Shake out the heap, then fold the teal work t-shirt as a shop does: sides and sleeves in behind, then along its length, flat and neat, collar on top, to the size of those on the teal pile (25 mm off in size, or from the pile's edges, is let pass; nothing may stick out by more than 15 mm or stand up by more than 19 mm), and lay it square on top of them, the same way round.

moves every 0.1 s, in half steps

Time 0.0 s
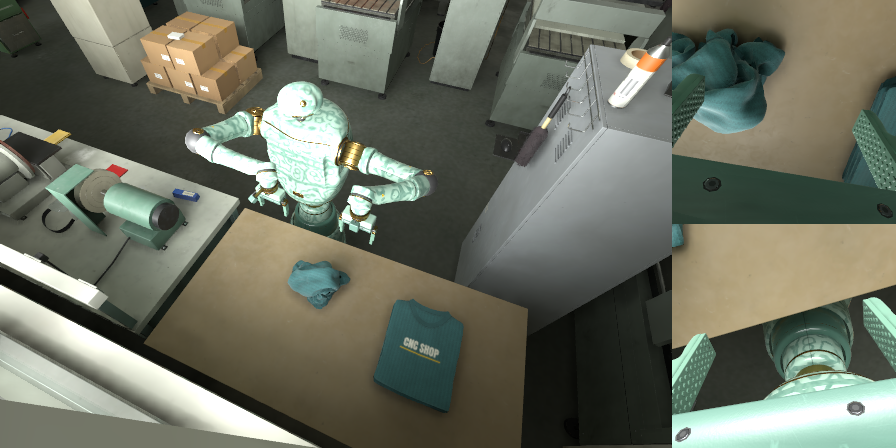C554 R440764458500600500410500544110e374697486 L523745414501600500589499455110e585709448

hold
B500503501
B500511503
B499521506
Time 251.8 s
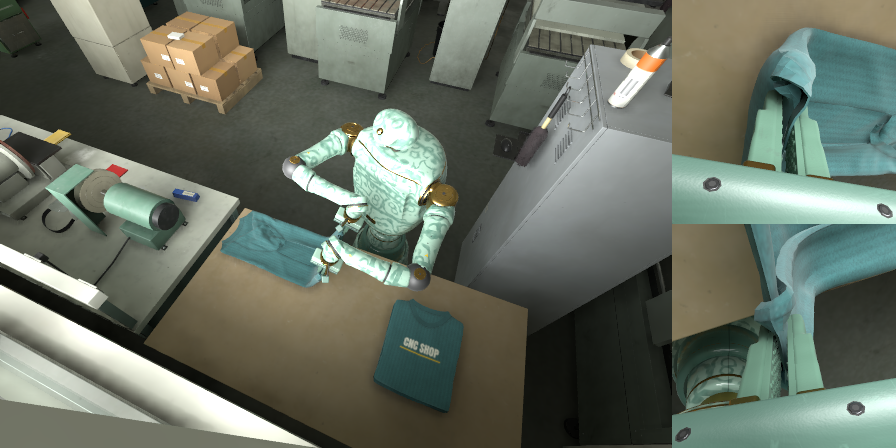C554 R512780441477597509410475536007e462717476 L490783397477597509410475536005e570735369

R464448519495500485500e453490560 L468454517495500485500
R465454517495500487500 L471458517495500487500
R470460516497500489500 L475464515497500489500
R479470511498500493500 L482474511497500492500
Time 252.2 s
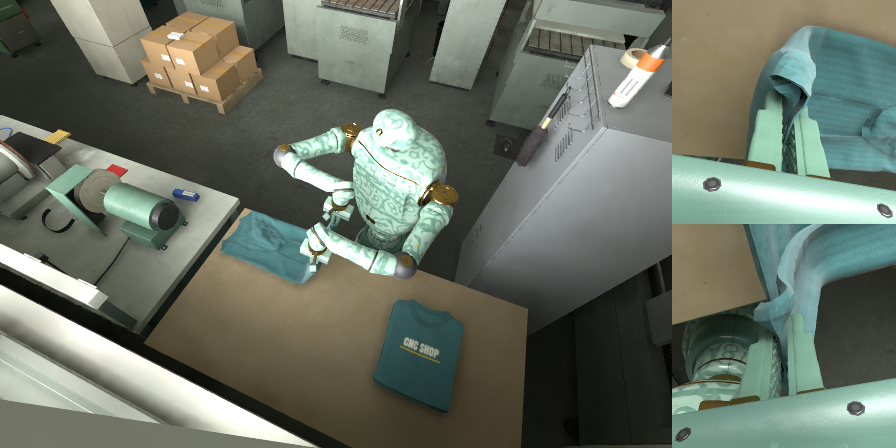C554 R503768445489599504408488537007e453715488 L483773401488599505408487537005e558726374

R489482506500500497500 L489484506497500494500
R494492503
R499498501500502500500
hold
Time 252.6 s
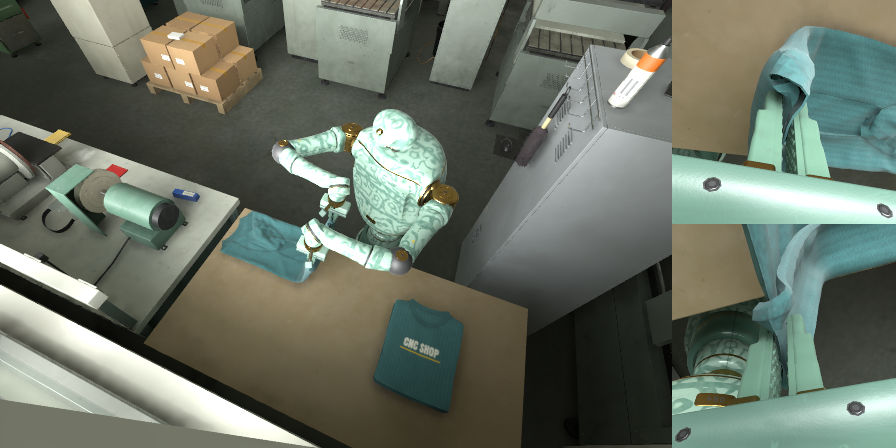C554 R501766446490599504408489537007e452713491 L481771402490599504408490537005e555724376

R501500501500500500500
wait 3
R501498499 L503498500
R506498497 L507498495 B500499498
R510500492500498500500 L512498492500498500500 B501498495
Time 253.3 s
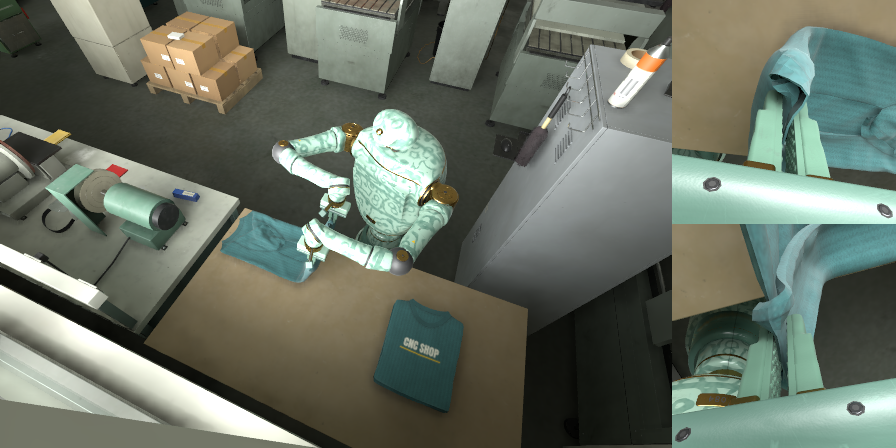C554 R502766446490599504408489537007e452713491 L481771401490599504408490537005e556724375

R514500491500496500500 L518500489 B502497493
R516500488500496500500 L522500485500496500500 B502496490
R520498483500496500500 L527498481500494500500 B502495488
R524498481498494499500e513508476 L533498478498494499500 B503493487
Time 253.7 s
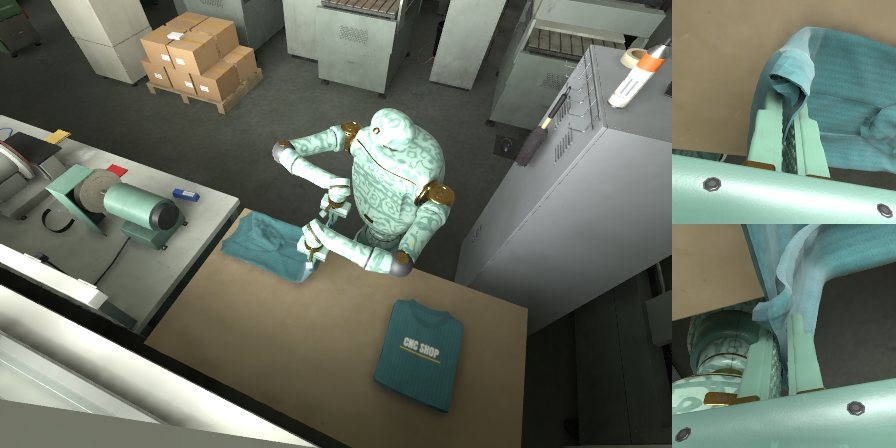C554 R502766446490599504408489537007e452713491 L481771401490599504408489537005e555724373

R528498479498492499500e516510472 L538498474500494497500 B503492485
R528500476500492500500e520504467 L540500471501494498500 B504492482
R532498474500492500500e524500465 L545500470500492500500 B504491481
R535498472500492500500e523502465 L550500466498492499500 B504490480
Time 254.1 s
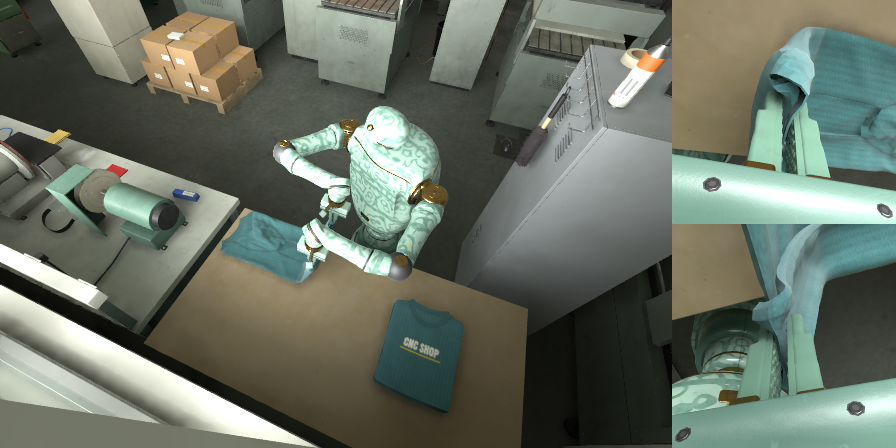C554 R502766445491599504407490536007e453714491 L482771401490599504408489537005e554724370

R536498472497492500500 L551498466498492499500 B504490478
R539500472497492500500 L554498465501490498500 B505490477
R541498468500490500500 L554498463501490498500 B505489477
R540500467500490500500 L553500462499490497500 B505489477
